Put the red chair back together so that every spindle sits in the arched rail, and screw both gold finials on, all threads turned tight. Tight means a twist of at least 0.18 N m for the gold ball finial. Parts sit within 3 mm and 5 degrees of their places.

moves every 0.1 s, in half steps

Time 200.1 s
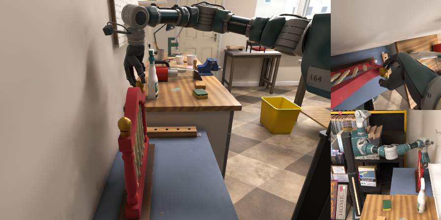C524 R478547429535588468444547568039t515520624i524574625m506574625r490541563l478540558e545492475

R500498490502392500500r500500502l501500501e498506498
R502498489500392500500e498504498
R504500489500392500500r500499501
R504498489500400500500r500499501l500499501
R505500493500436500500
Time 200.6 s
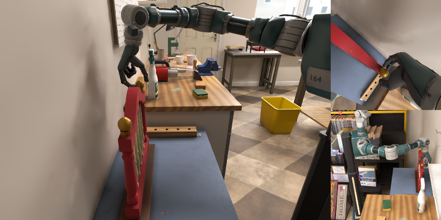C524 R478547428546588510412547494039t515520624i524574625m506574625r490541565l479540559e544494475

R504498497500474500500
R504498499
hold
Rt500503500i500498500m500497500
Rt500505500i500496500m500495500
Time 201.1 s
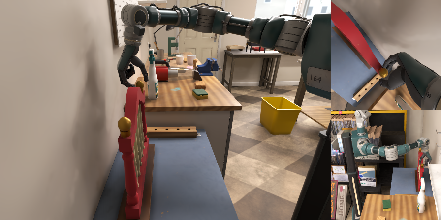C524 R478547428543588519415547477036t515521624i524572625m506572625r490540566l478539560e544494475

R502500498500502502500i500496500m500495500
R502500498500504502500t500504500i500496500m500495500
R504498499500506500500t500504500i500496500m500500499
R504498499500508500500t500504500i500496500
R504498499500510500500t500504500i500501500m500501500
